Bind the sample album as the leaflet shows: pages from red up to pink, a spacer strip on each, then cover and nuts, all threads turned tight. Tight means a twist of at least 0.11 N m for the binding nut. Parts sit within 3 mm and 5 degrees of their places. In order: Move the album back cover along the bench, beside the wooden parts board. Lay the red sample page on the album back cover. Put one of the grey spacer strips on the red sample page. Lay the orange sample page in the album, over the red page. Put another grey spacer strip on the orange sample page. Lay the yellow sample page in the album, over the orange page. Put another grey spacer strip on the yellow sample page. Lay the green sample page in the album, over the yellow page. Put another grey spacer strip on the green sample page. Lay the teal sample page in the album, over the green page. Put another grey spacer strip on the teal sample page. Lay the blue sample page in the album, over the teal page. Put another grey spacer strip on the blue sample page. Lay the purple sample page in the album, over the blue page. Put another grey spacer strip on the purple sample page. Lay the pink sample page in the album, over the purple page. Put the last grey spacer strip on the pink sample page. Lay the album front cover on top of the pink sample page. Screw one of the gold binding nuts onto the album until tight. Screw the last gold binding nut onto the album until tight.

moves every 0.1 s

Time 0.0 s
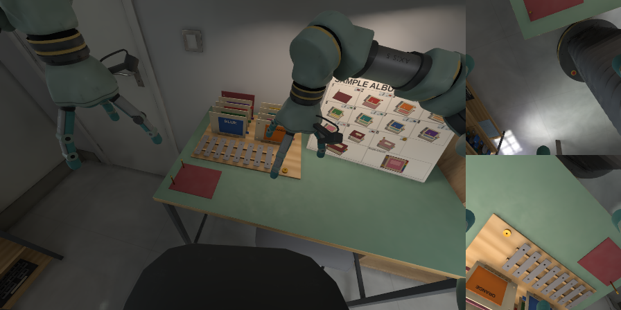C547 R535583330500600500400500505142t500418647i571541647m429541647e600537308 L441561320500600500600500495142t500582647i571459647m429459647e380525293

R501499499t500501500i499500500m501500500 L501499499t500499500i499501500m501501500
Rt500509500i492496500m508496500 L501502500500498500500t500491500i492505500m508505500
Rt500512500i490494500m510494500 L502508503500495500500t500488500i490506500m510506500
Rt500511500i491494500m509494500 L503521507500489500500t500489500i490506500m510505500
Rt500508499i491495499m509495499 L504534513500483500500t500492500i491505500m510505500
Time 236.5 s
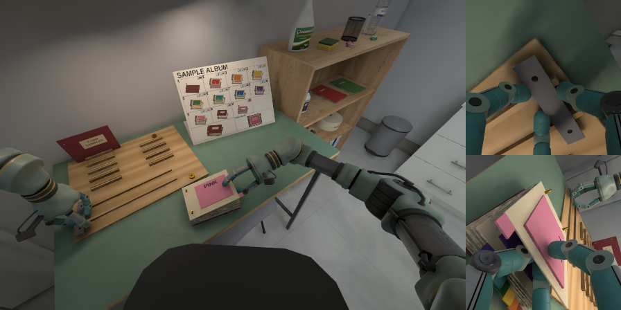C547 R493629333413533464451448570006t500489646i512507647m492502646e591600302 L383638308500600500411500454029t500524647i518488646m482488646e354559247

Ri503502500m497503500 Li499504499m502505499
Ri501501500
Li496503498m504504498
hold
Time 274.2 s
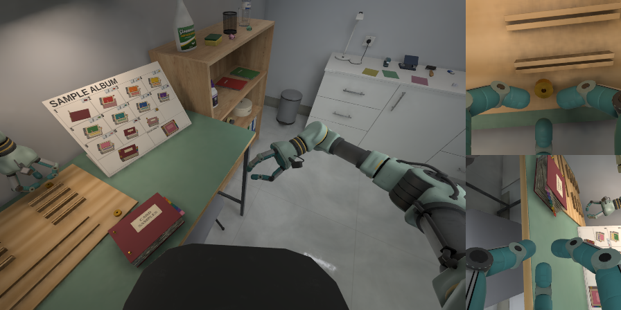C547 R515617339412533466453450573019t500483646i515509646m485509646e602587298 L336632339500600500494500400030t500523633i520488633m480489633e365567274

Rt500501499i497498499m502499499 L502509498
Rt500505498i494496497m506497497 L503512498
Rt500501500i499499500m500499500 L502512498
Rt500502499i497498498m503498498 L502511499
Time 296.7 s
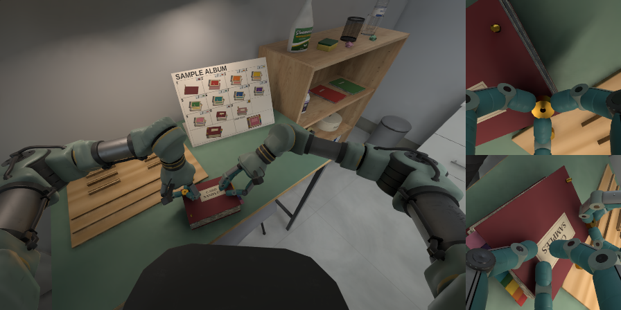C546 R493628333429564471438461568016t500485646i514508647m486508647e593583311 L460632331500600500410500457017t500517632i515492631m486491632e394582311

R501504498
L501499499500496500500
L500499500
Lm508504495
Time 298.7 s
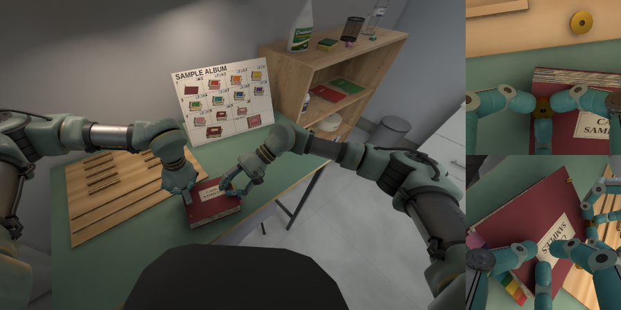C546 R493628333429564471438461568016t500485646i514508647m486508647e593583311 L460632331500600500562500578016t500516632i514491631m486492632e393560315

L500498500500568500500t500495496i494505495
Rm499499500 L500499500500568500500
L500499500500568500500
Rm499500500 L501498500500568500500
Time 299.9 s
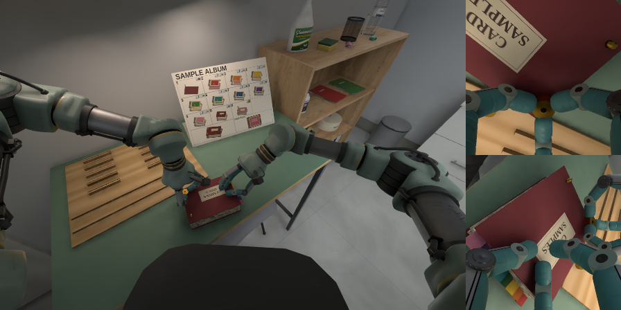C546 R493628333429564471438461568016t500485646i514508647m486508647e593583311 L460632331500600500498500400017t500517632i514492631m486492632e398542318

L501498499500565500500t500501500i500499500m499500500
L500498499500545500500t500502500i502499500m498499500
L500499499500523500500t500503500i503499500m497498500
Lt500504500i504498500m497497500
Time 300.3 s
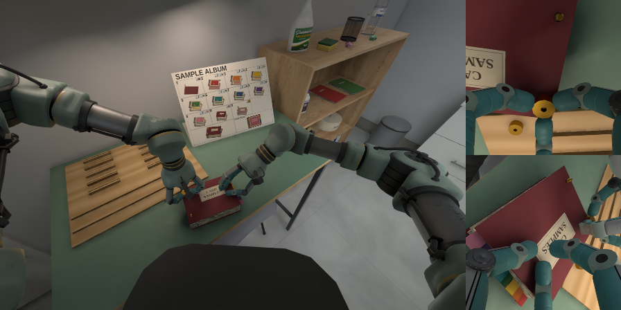C546 R493628333429564471438461568016t500485646i514508647m486508647e593583311 L460631331500600500450500414022t500519632i516490632m483491632e400539318

Rm498500500 Lt500505500i504498500m496497500
Lt500503500
L500499499500498501500i502499501
L501499499500492501500
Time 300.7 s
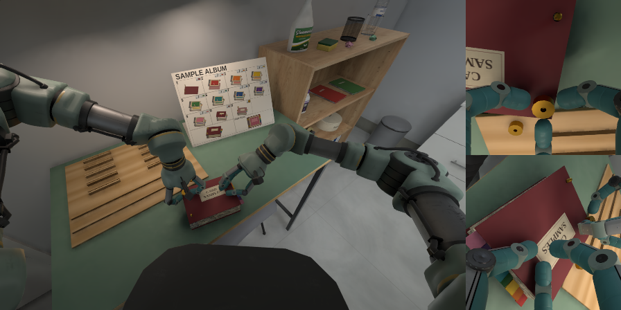C546 R493628333429564471438461568016t500485646i514508647m486508646e593583311 L460632331500600500451500413030t500523632i520489632m480488632e400539318

L501499499500483500500
L501499499500467500500
L500499499500451500500
L499499499500441500500
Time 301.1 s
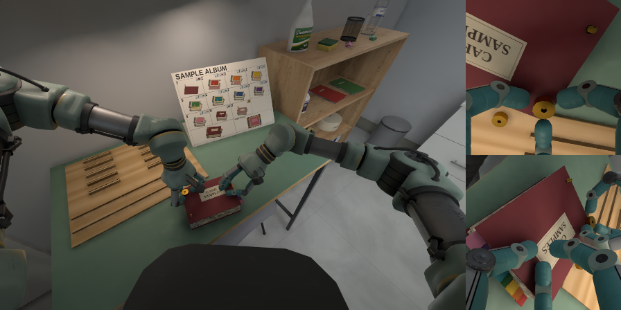C546 R493628333429564471438461568016t500485646i514508647m486508646e593583311 L461631331500600500491500400030t500523632i520488632m480488632e399541318

L500499500500437500500
L500499500501437500500
L500499499500436500500
L500499499501436500500
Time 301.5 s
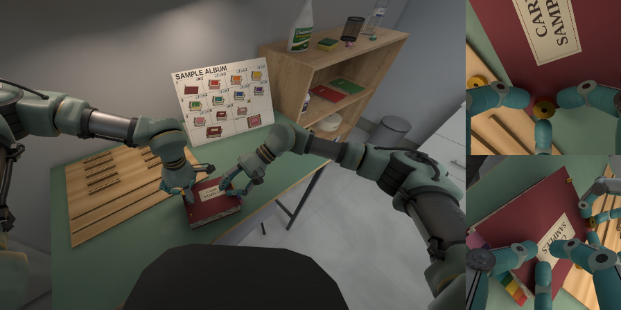C546 R493628333429564471438461568016t500485646i514508647m486508646e593583311 L461631331500600500563500422030t500523632i520488632m480488632e397546317

Rm499500501 L500499499500436500500
L500499499501437500500
L500499499500437500500
L500499499500437500500
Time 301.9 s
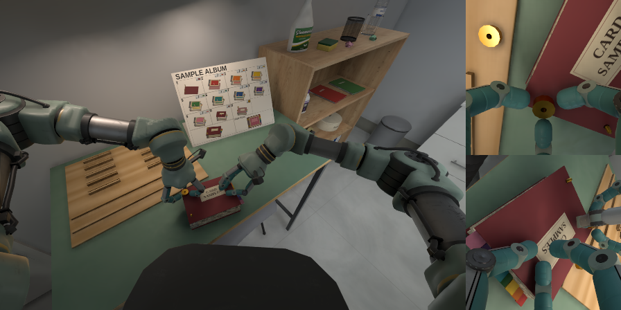C546 R493628333429564471438461568016t500485646i514508647m486508647e593583311 L460631331500600500599500488030t500523632i520488632m480488632e395551317

L501499499500437499500e498513499
L501499499501437500500
L500499499501436500500
Rm498501501 L500499499500436500500
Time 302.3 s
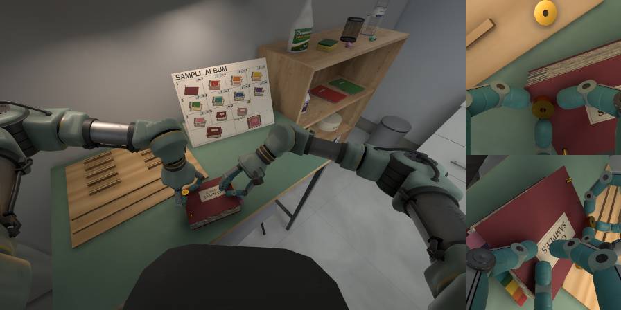C546 R493628333429564471438461568016t500485646i514508647m486508647e593583310 L461632331500600500585500553030t500523632i520488632m480488632e394556316

R501505499 L500499499500436500500
L501499499500437500500
L501499500500437500500
L500499500500437500500
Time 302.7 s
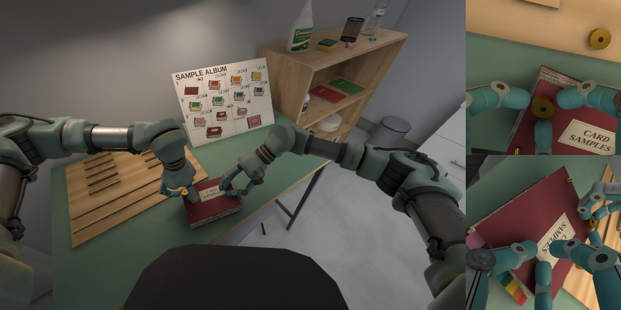C546 R493628334429564471438461568016t500485646i514508647m486508647e593583311 L461632331500600500515500599030t500523632i520488632m480488632e393563315

Rm498500500 L500500500500437500500
L500500499500436500500
L501499499500436500500
L500499499500436500500
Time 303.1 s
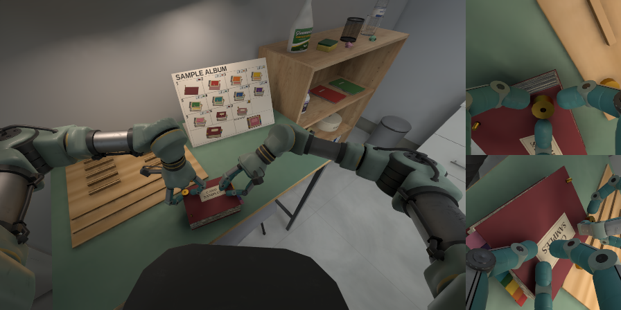C546 R493628334429564471438461568016t500485646i514508647m486508646e593583311 L461632331500600500449500586030t500523632i520488632m480488632e393569314

R501504498 L500499499501437500500
Rt500491503 L500499499500437500500
L501499499500437500500t500495500i497502500m503502500
L501499499500437500500i496502500m504502500
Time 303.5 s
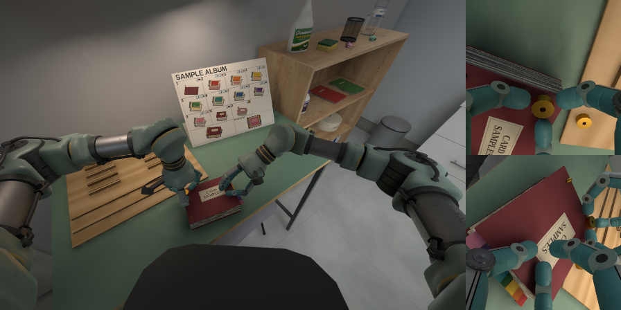C546 R493628333429564471438461568016t500485646i514508647m486508646e593583311 L460632331500600500404500526029t500522632i520489632m480489632e393576313

Rm499500501 L501499499500440500500t500495500i496502500
L500499499500458500500t500497500i496502500m504502500
L500499499500479500500t500497500i496502500m504502500
R501504499 Lt500501499i499501499m501501499
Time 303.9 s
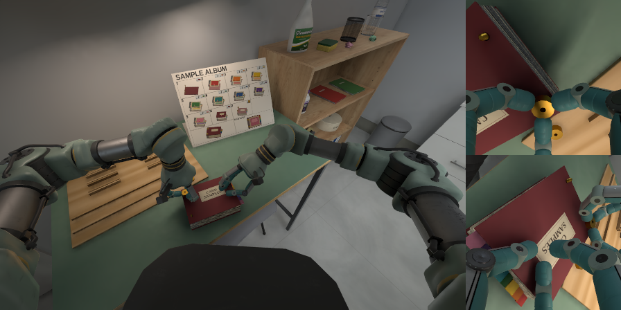C546 R493628333429564471438461568016t500485646i514508647m486508647e593583311 L460632331500600500404500471019t500517632i515491633m485491632e393581312

Lt500499498i496502497m503502497
Lt500497497i493504494m506504495
L501499500500504500500t500497498i495503496m505503497
L500499500500522500500t500497499i494503497
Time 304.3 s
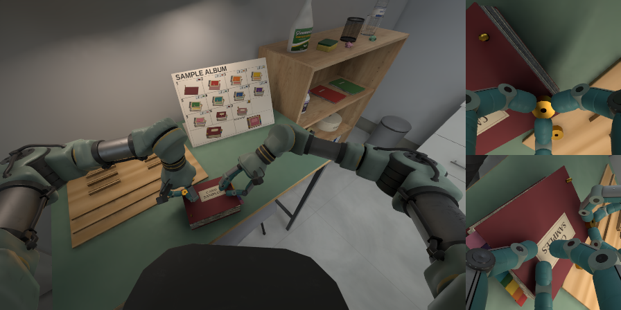C546 R493628333429564471438461568016t500485646i514508647m486508647e593583311 L461632331500600500404500473017t500517631i514492631m486492631e394581312

Rm498499500 L500498500500543500500i495503498
L500498500500559500500m505502498
L500498499500564500500t500497499i495504497
Rt500491504 L500499500500565500500t500496498i494504496m506503497
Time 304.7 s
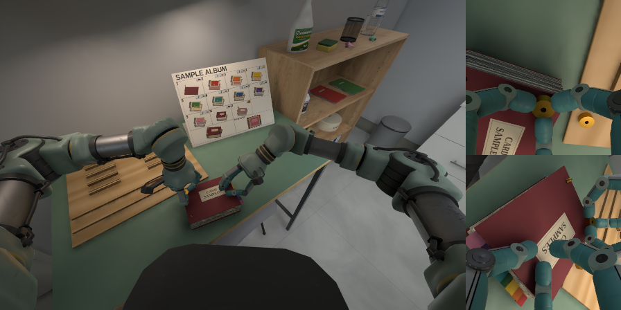C546 R493628334429564471438461568016t500485646i514508647m486508646e593583311 L461632331500600500408500540017t500517631i514492632m485492632e393575313

L500499499500565500500t500495498i493505495m507503496
L500499500500566500500t500495497i492505495m508503495
L500499499500566500500
L500499500500565500500
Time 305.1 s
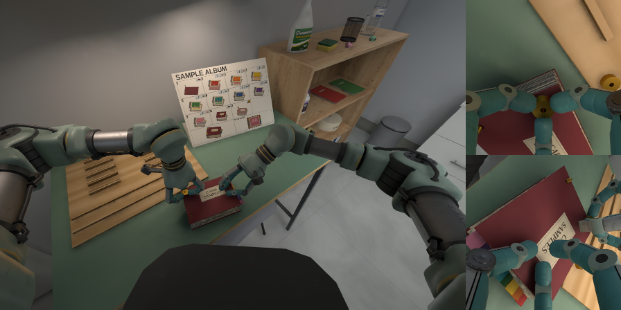C546 R493628334429564471438461568016t500485646i514508647m486508647e593583311 L460632331500600500465500594016t500516631i514492632m486492631e393569314

L501499499500565500500
L501499499500565500500i493505495
L501499499500566500500
L500498499500566500500
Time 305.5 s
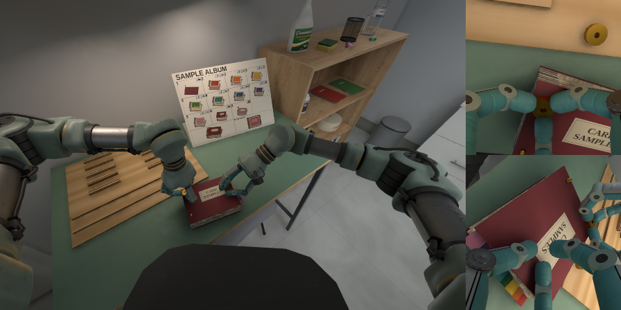C546 R493628334429564471438461568016t500485646i514508647m486508646e593583311 L461632331500600500532500595016t500516631i514492632m486492631e393563315

L500498499500565500500
L500499499500565500500
L501499499500565500500
Rt500491503m499500501 L501499499500566500500e507479504
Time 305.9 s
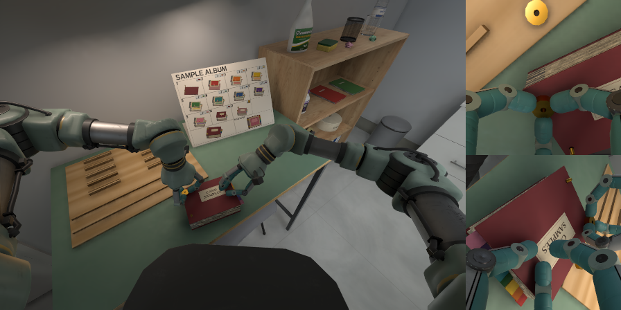C546 R493628333429564471438461568016t500485646i514508647m486508646e593583311 L461632331500600500594500534016t500516631i514492632m486492631e394557316

L500499499500566500500
L500499500500565500500
L500498499500565500500
L500498499500565500500
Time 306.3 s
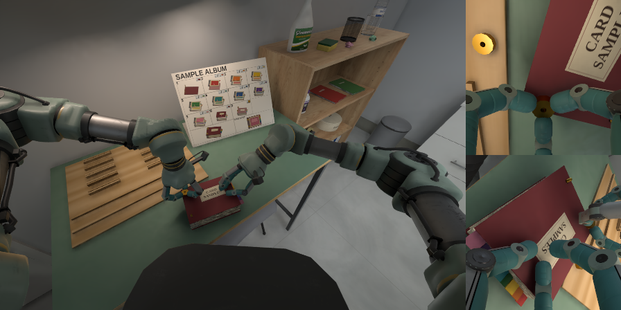C546 R493628333429564471438461568016t500485646i514508647m486508647e593583311 L460632331500600500590500457016t500516631i514492632m486492631e396549317

L500499499500566500500
L501499499500565500500
L501499499500565500500
L500498499500565500500
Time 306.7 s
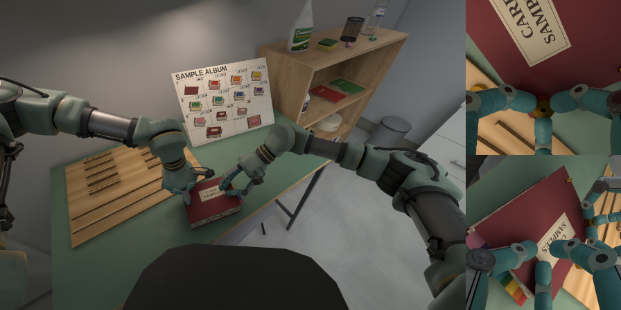C546 R493628333429564471438461568016t500485646i514508647m486508647e593583311 L461632331500600500533500405016t500516631i514492632m486492631e398544317

L500499499500566500500t500497498i495504496m506502497
Rm498500500 L500499499500566500500t500499499i498502499m502501499
L500499500500562500500t500501500i501500500m499500500
L500498500500543500500t500502500i502499500m498499500
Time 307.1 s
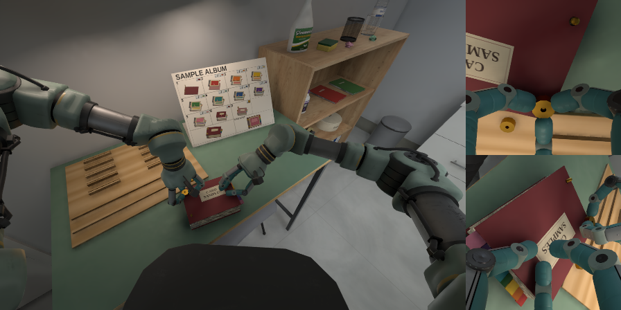C546 R493628333429564471438461568016t500485646i514508647m486508647e593583311 L460632331500600500465500406018t500517631i514491632m485492632e400540318

L500499499500522500500t500503500i503498500m497498500
L501499499t500504500i503498500m497497500
Lt500504500i503498500m497498500
Li503499500
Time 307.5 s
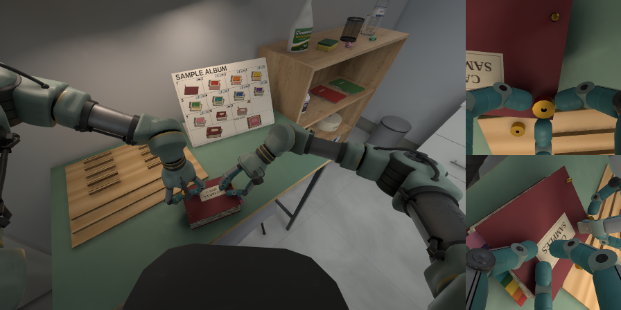C546 R493628333429564471438461568016t500485646i514508647m486508646e593583311 L461632331500600500447500415027t500522631i518489632m482489632e400539318

L500499499501498500500t500502501i502499500m498499501
L500499499501492500500
L500499499500483500500
L500499500500466500500i501500500
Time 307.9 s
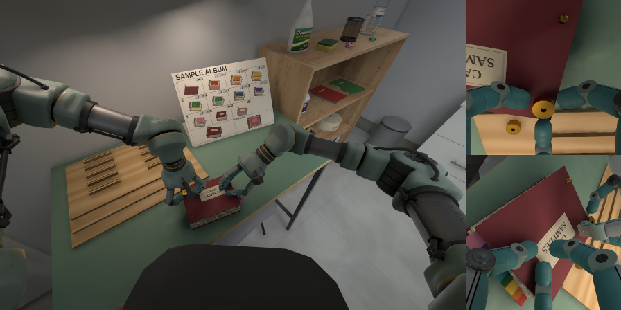C546 R493628333429564471438461568016t500485646i514508647m486508646e593583311 L461632331500600500454500411030t500523632i520488632m480489632e400539318

L500499500500451500500
Rm499499501 L500499500500441500500
L500499499500437500500
L500499499500436500500
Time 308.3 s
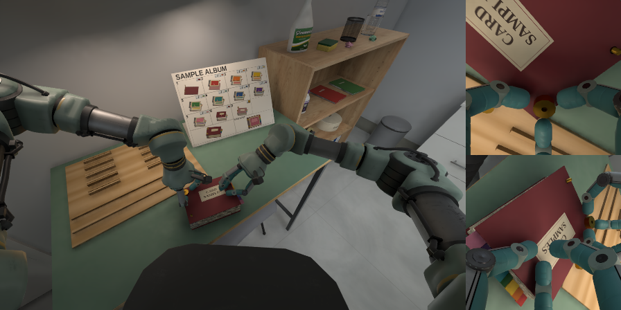C546 R493628333429564471438461568016t500485646i514508647m486508647e593583311 L460632331500600500527500404030t500523632i520489632m480489632e398543318

L500499499500436500500
Rm498499500 L500499499500436500500
L500499499500436500500
L500499499500436500500
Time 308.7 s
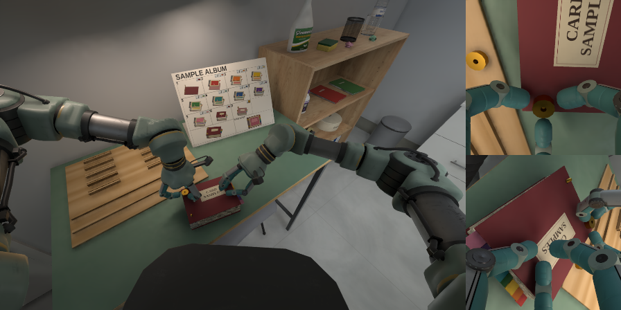C546 R493628333429564471438461568016t500485646i514508647m486508647e593583311 L460632331500600500587500450030t500523632i520489632m480489632e396549317

L501499499501437500500e496513499
Rt500490504 L501499499501437500500
L501499499500437500500
L500499500500436500500
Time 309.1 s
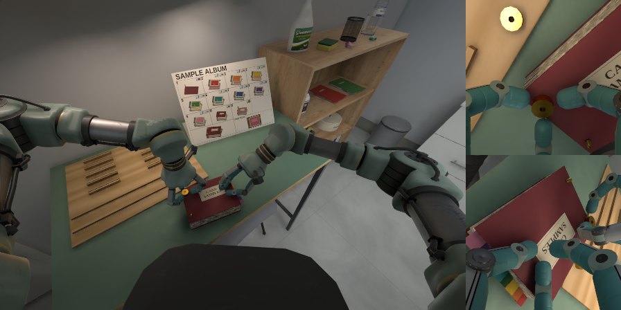C546 R493628334429564471438461568016t500485646i514508647m486508647e593583311 L461631331500600500597500524030t500523632i520489632m480489632e395553317

L500499500500436500500
L500499500501436500500
L500499499500436500500
L500499499500436500500
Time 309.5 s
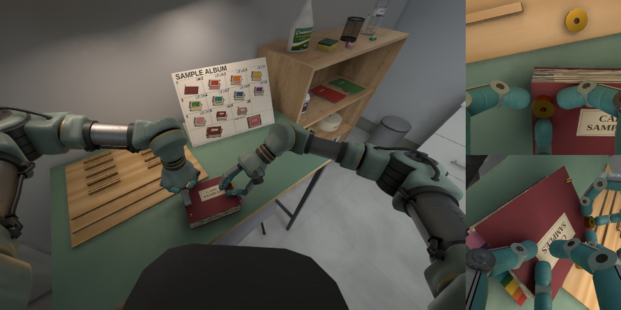C546 R493628334429564471438461568016t500485646i514508647m486508647e593583311 L461631331500600500552500586030t500523632i520489632m480489632e393559316

L500499499500436500500
Rm498500501 L501499499500436500500
Rt500491504 L501499499501437500500
L501500499501437500500
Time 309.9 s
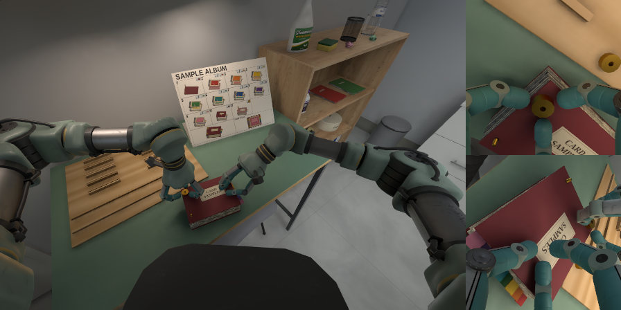C546 R493628334429564471438461568016t500485646i514508647m486508647e593583311 L461631331500600500486500599030t500523632i520489632m480489632e393566315

L500500499500437500500
L500499499500436500500e501515498
L500499500500436500500
Rt500490503 L500499500500436500500
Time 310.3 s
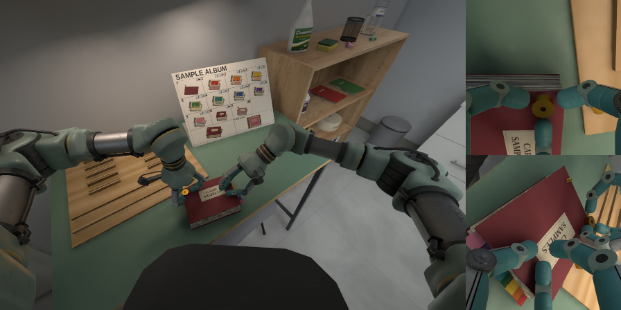C546 R493628334429564471438461568016t500485646i514508647m486508647e593583311 L460632331500600500421500561030t500523632i520489632m480489632e393571314

Rm498500500 L500500499500436500500t500496500i497502500m504502500
L500499499500436500500t500495500i496502500
L501499499501440500500m504502500
L501499500501458500500t500496500i496502500m504503500
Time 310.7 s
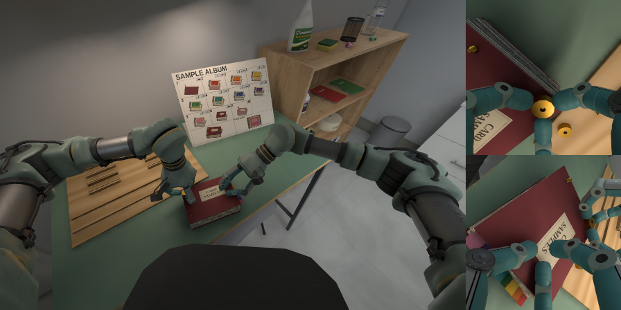C546 R493628334429564471438461568016t500485646i514508647m486508646e593583311 L460632331500600500402500481022t500519632i517490632m484491633e393578312

L501499499500479500500t500497500i496502500
Lt500499500i499501500m501500500
Lt500500499i498501499m503502498
Lt500498497i495503496m506504495
Lt500496496i493504495m508505494
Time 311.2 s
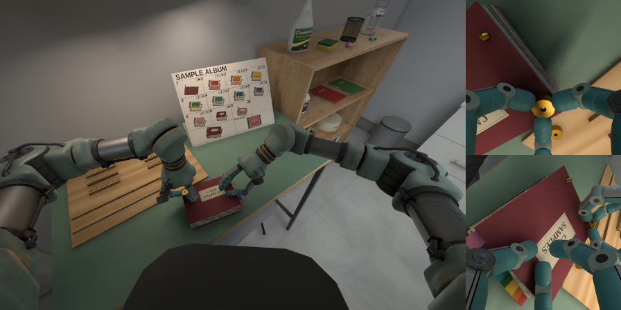C546 R493628333429564471438461568016t500485646i514508647m486508646e593583311 L461632331500600500404500471019t500518632i515491633m485491633e394580312

Lt500496497
L500499499500512500500t500495498i493503496m507505496
L500498499500533500500t500496499i495502497m506504497
Rm498500501 L500498499500552500500i495502498
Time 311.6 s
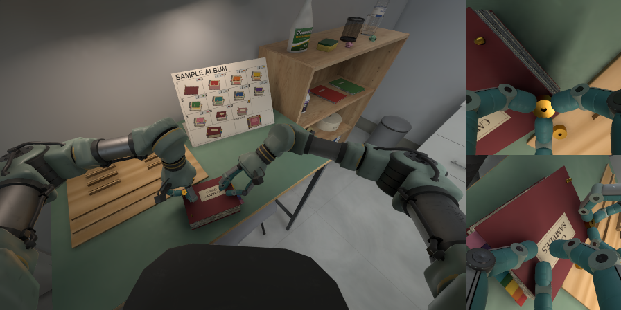C546 R493628333429564471438461568016t500485646i514508647m486508646e593583311 L461632331500600500401500484017t500517631i514491631m486493632e393579312

L500499499500562500500i496503498
L500499500500565500500i495504497m507503496
L500499500500566500500t500495498i494505496m508504495
L500499500500566500500t500495497i493506495m509504494
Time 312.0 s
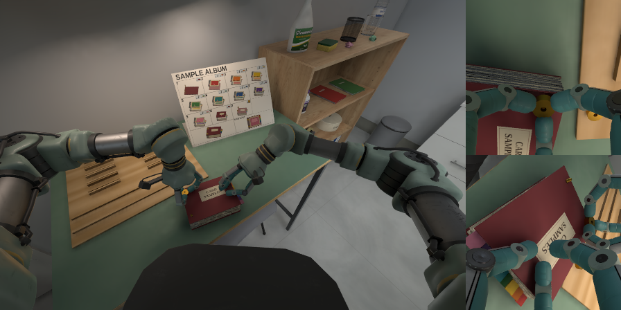C546 R493628334429564471438461568016t500485646i514508647m486508646e593583311 L461632331500600500418500557017t500517632i514491632m486493632e393572314

Rt500491504 L500499499500565500500
L500499499500565500500
L500499499500565500500
L500499500500566500500
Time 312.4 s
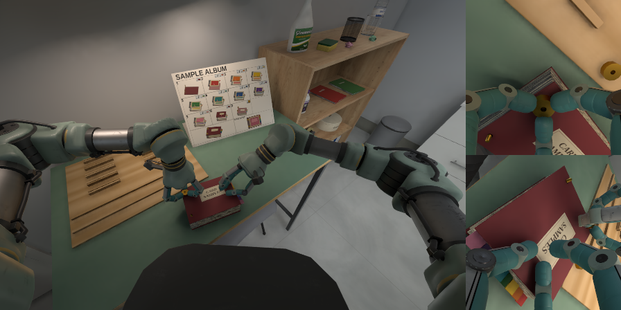C546 R493628334429564471438461568016t500485646i514508647m486508647e593583311 L461632331500600500484500599016t500516632i514492632m486493632e393566315

L500499500500566500500
L500499500500566500500
L500499500500565500500
Rt500490504 L500499500500565500500
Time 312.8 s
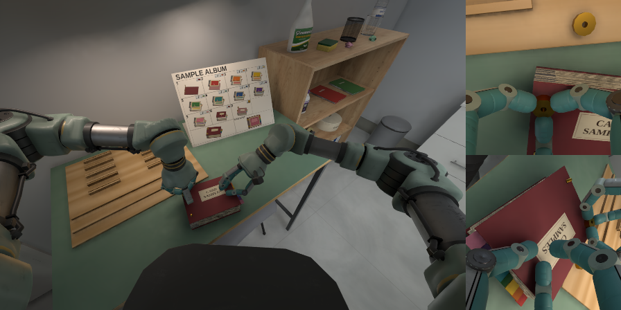C546 R493628334429564471438461568016t500485646i514508647m486508647e593583311 L460632331500600500551500586016t500516632i514492632m486493632e393559316

L501499500500565500500
L501499500500566500500
L501499500500566500500
L501499499500566500500
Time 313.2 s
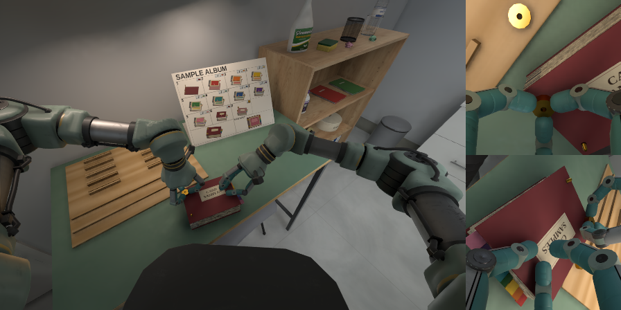C546 R493628334429564471438461568016t500485646i514508647m486508647e593583311 L461632331500600500599500514016t500516631i514492632m486493632e395554317

L501498499500565500500
L501498499500565500500e508481503
L501499499500565500500
L501499499500566500500
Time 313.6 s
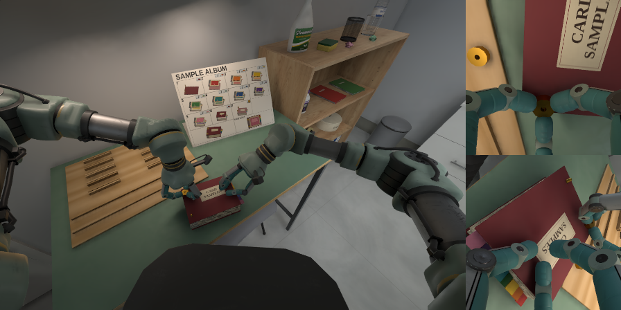C546 R493628334429564471438461568016t500485646i514508647m486508647e593583311 L461632331500600500580500439016t500516631i514492632m486493632e397547317

L501499499500566500500
Rt500490503m498500501 L501499499500566501500
L501499499500565501500
L501498499500565501500t500498499i497503498m505502498
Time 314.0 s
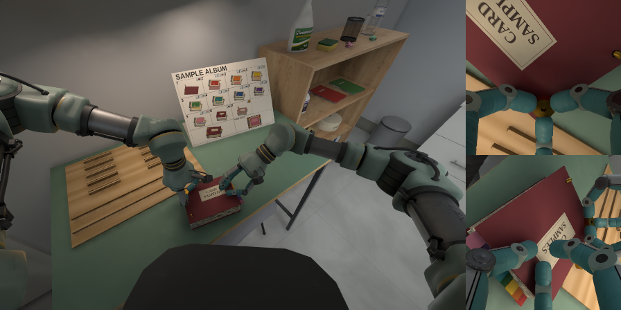C546 R493628334429564471438461568016t500485646i514508647m486508647e593583311 L461632331500600501512501401016t500516631i514492632m486493632e399542318

R501504498 L500498499500565500500t500499500i499500500m501500500
L500499499500554500500t500502500i501499500m499499500
L500499499500533500500t500503500i503499500m498499500
Lt500504499i504499499m497498499
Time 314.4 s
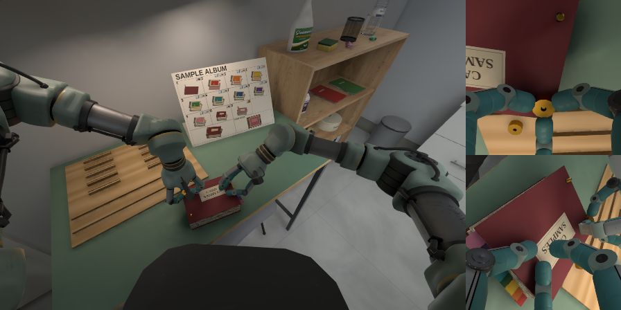C546 R493628333429564471438461568016t500484646i514508647m486508647e593583311 L461632331500600501451501413019t500518632i514491632m484492633e400538318

Rm497500501 Lt500505500i505498500m495497500
Lm496497500
Lt500502501
L500499499500496500500
